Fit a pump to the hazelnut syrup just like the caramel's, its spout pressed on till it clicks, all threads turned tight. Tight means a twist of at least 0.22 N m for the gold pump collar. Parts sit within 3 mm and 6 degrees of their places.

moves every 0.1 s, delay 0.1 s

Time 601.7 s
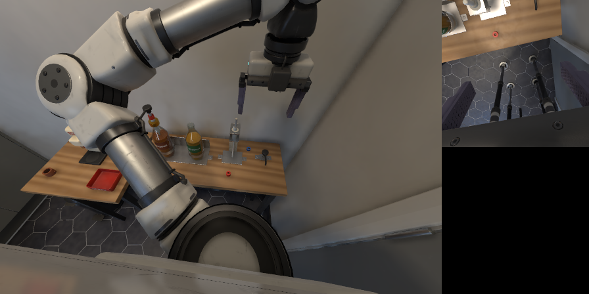C552 R525564326501600500599499489110e443537306

hold
R500497500
R500490500e500491500
R500482500e500482500
R500476500e500477500
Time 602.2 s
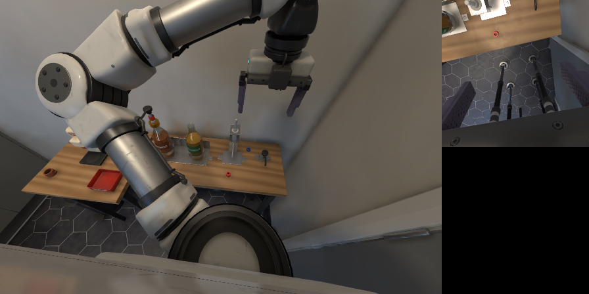C552 R525564326501600500599499489110e443537306

R500475500e501477500
R500477500e501478500
R500483500e499481500
R500491500e498487500
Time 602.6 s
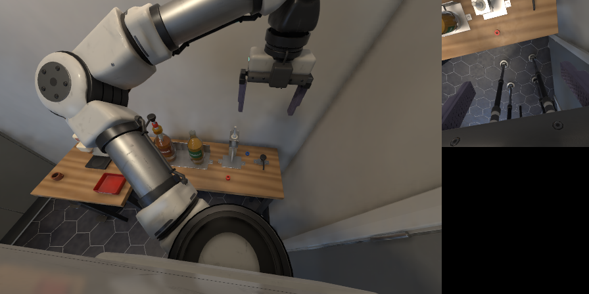C552 R525563326501600500599499489110e444538306

R500498500
hold
hold
hold
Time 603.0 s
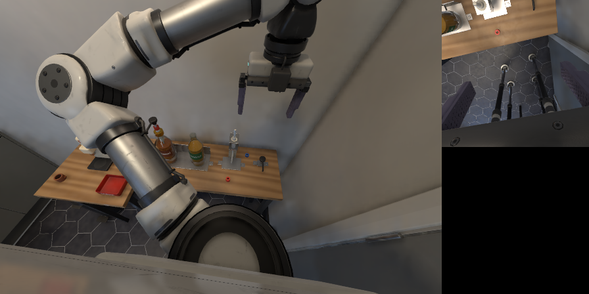C552 R525564326501600500599499489110e443537306

hold
B494500496
B481501487
B466503476
B453505467
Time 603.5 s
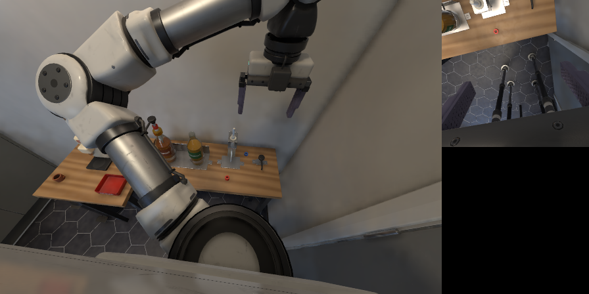C552 R525565325501600500599499489110e443537305

B444506462
B441506460
B443506461
B450505465
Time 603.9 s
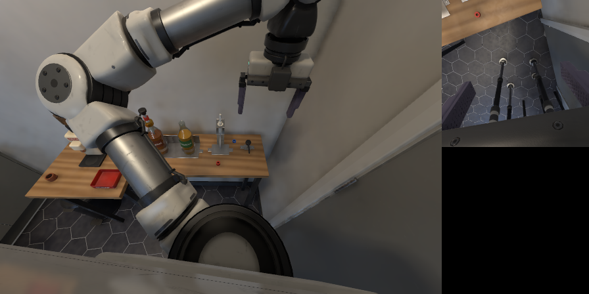C552 R525564326501600500599499489110e444537303

B460504472
B474502481
hold
hold
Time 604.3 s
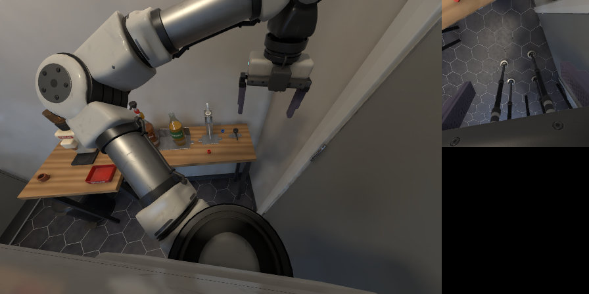C552 R525564326500600500599500489110e444537306

hold
hold
hold
hold
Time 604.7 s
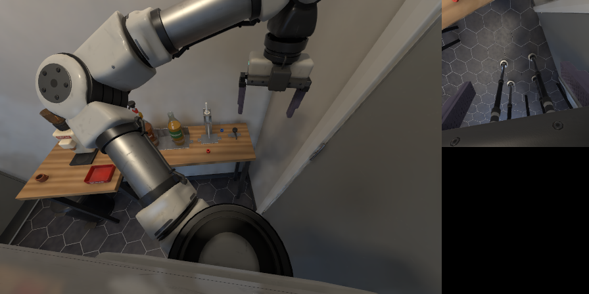C552 R525564326501600500599499489110e443537305

hold
R493507511500499500460
R486514522500497500460
R480521533500496500460
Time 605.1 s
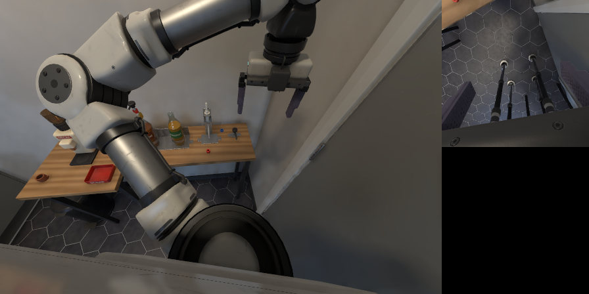C552 R524565327500600500599500489110e443538306

R477525539500495500460
R475526541500495500460
R475526540500495500464e490508494
R474527541501495500500e492499490
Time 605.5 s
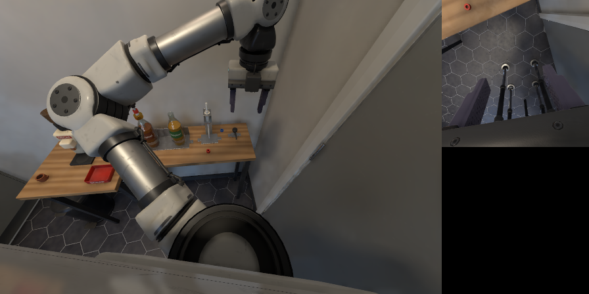C552 R514575342501600499600499496061e438547307

R474526541501495500500e495504496
R474526541501495501500
R475526542501495500500
R475526542501495500500
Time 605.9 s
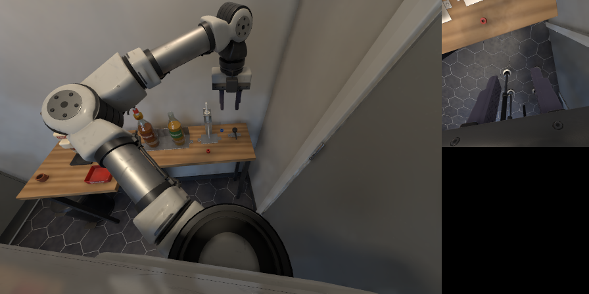C552 R503587359501600499600499503040e436550305

R475526541501495500500
R475526541501495501500
R475526541501495501500
R475526541501495500500
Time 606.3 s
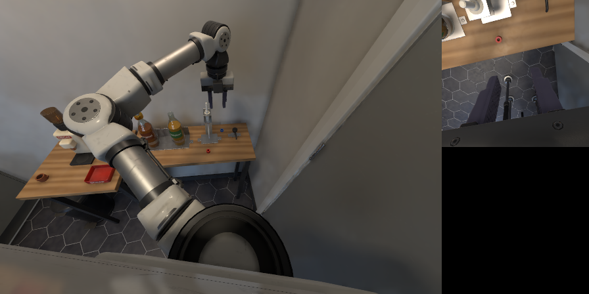C552 R492598377501600499599500511040e436557309

R476526541501496500500
R479525537501496500500
R483525530501496500500
R489524518
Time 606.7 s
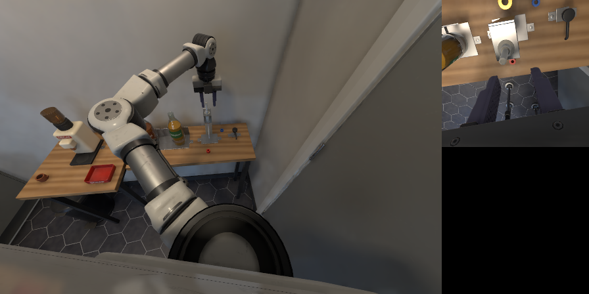C552 R483608391500600499599500516040e440563315

R496521507
R499512502
hold
hold
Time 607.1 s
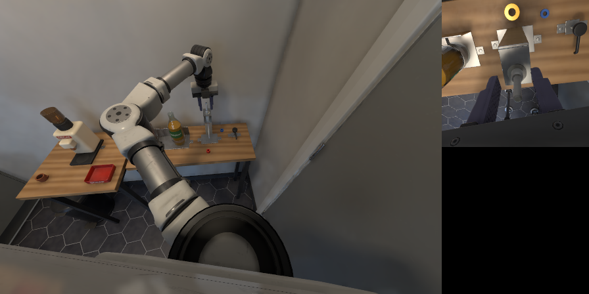C552 R479618398500600500598500519040e441567317

R502500498
R503500497500500500494
R502500498
hold
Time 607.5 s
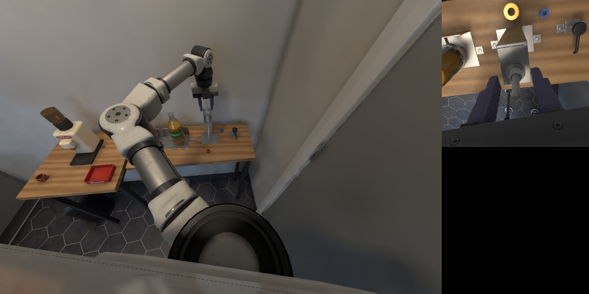C552 R480618397500600500598500519040e441567316

R500500500500500500494
hold
R500500500500500500494
hold
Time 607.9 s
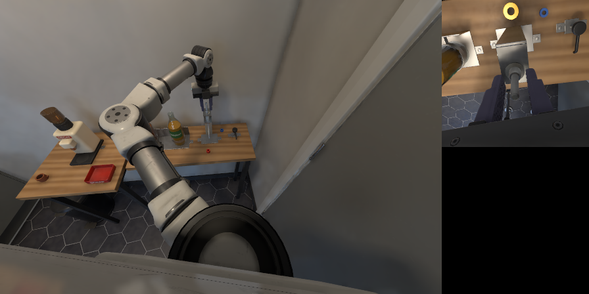C552 R480618397500600500598500519028e441567316

R500500500500500500494
hold
R500500500500500500495
hold
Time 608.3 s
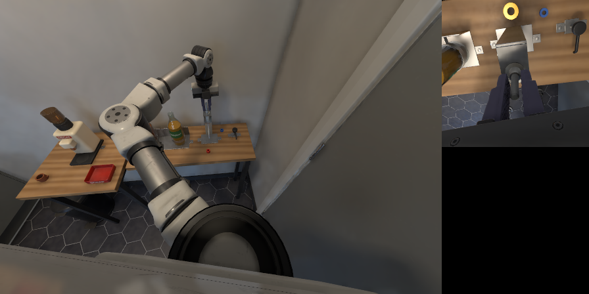C552 R480618397500600500598500519016e441567316

R500500500500500500497
hold
R500500500500500500497
hold
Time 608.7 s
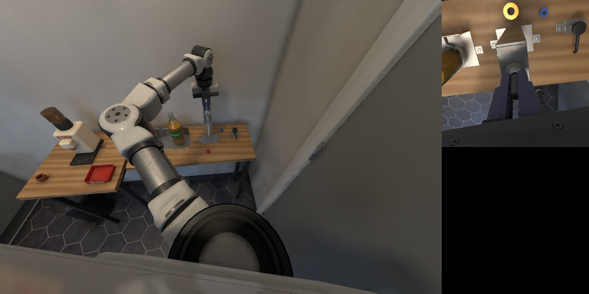C552 R480618397500600500598500519008e441567316

hold
R500498500
R500489500
R500478500
R500471499
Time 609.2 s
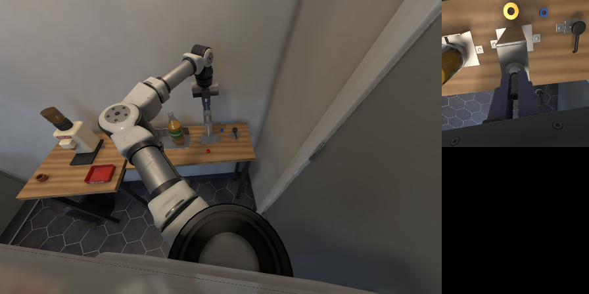C552 R480616397500600500598500519008e441566316

R500467500
R501461500
R501454500
R501451499
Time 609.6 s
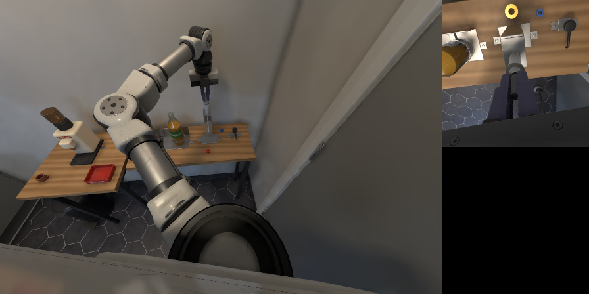C552 R480602397500600500598500519008e443559316

R501450499
R501450500
R500451500
R500452499
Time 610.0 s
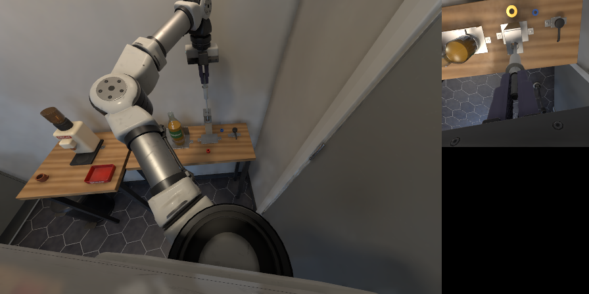C552 R480581397500600500598500519008e448549317

R498455499
R489468498
R478482497
R464494495
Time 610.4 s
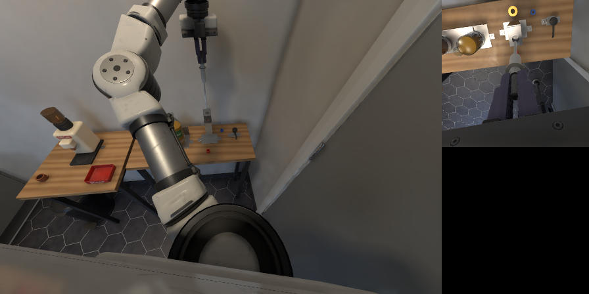C552 R478563396500600500598500519008e455540317

R454500494
R450502493
R451502493
R451502493
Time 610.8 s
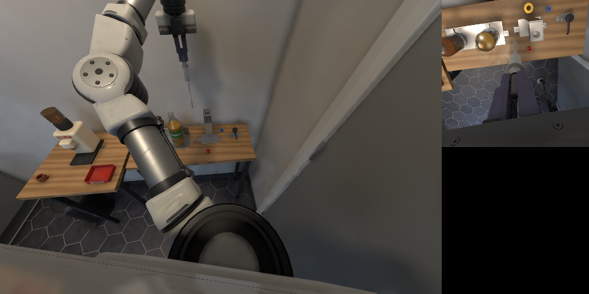C552 R460562394500600500598500519008e449540313

R452501493
R459501494
R470501496
R484501498
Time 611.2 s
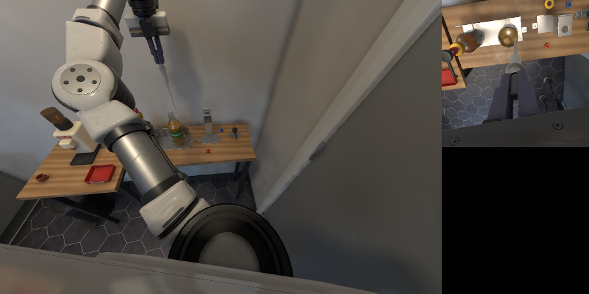C552 R441562390501600500598499519008e444541309

hold
R500500500
hold
R500501500
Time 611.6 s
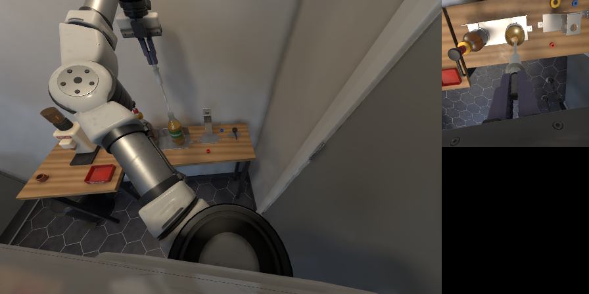C552 R437563390500600500598500519008e443541308

R499510500
R499521500
R499531500
R499535501
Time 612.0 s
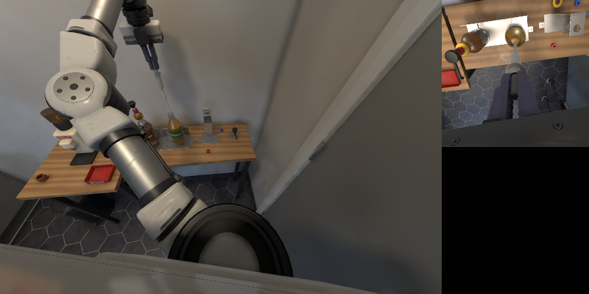C552 R436567390500600500598500519008e441543307

R499538500
R500538500
R500538500
R500537500
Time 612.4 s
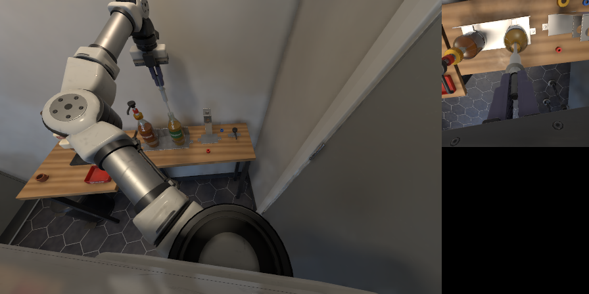C552 R436585390500600500598500519008e434551304

R500533500
R500527501
R500515500
R500505500
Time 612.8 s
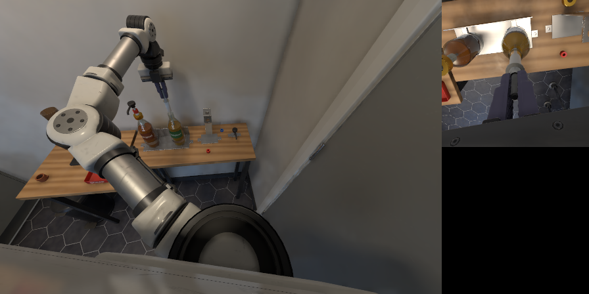C552 R436598390500600500598500519008e430558303

hold
hold
R500508500499500500500
R500516500
R500521500
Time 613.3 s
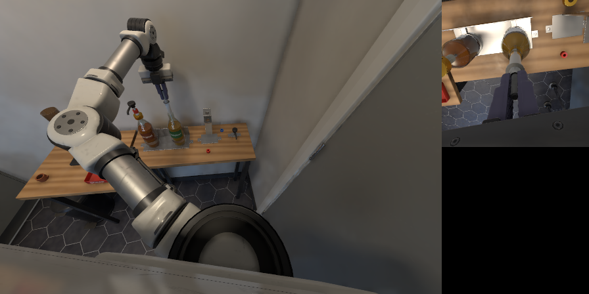C552 R436599390500600500598500519008e430560303

R500521500
R500522500
R500521500
R500518500
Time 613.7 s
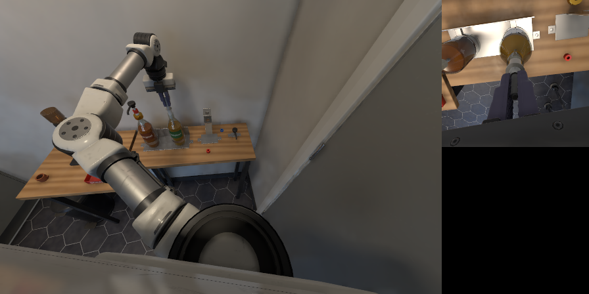C552 R437608390500600499598500519008e429564302

R500512500
R500506500
hold
hold
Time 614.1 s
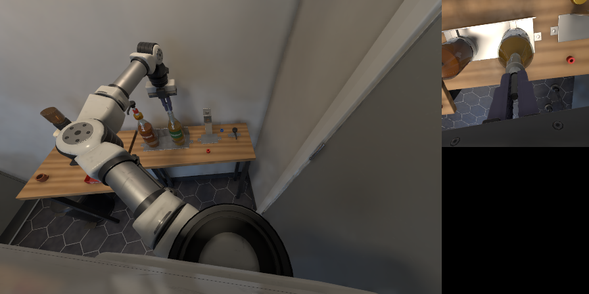C552 R437614390500600500598500519008e428567302

R500502500500500500522
hold
hold
hold
hold
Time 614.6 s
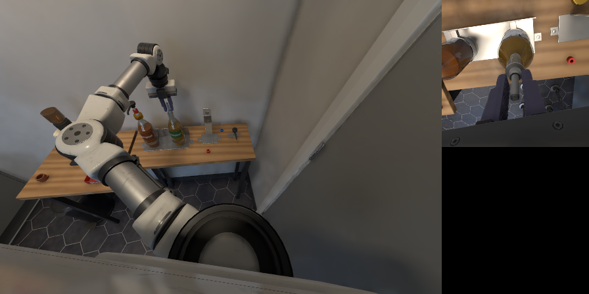C552 R437614390500600500598500519018e428567301

hold
R500493500
R500481500
R506474504500500500540
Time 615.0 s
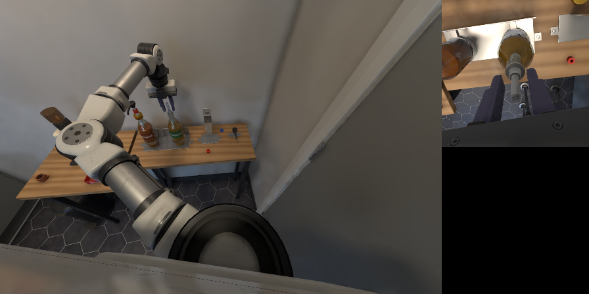C552 R437614390500600500598500519030e428566302

R516475511500501500540
R525492518500501500540
R529514523500501500540
R532531525500502500540
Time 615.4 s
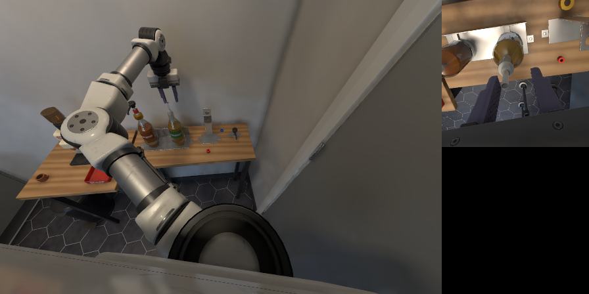C552 R442605394500600500598500518048e432562307

R532537525500502500540
R531537524500501500534
R531537524501501500500
R529538523501502500500
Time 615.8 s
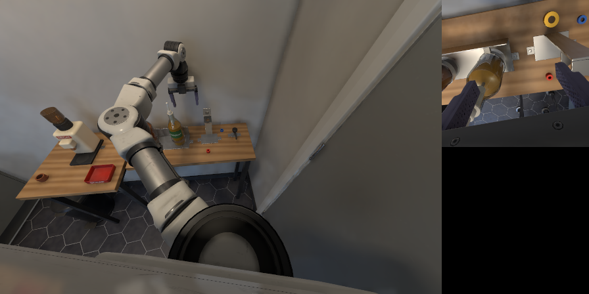C552 R456619405500600499599500516105e441569317

R525539520
R520540516
R515540512
R510539508500501500500
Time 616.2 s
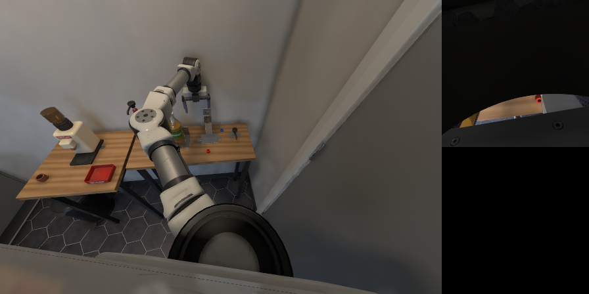C552 R466634413500600499599500514110e451577325

R506538505
R503537503
R501536502
R500533501
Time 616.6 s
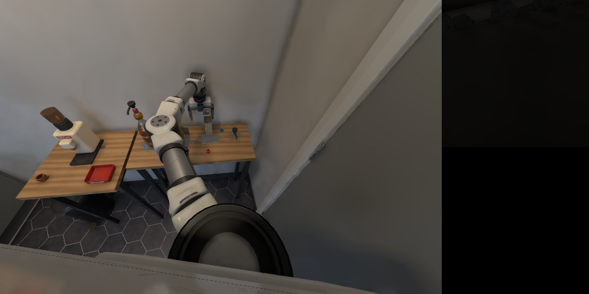C552 R470653416500600499599500514110e456585328

R499529500501500500500
R500521500
R500510500
R500502500
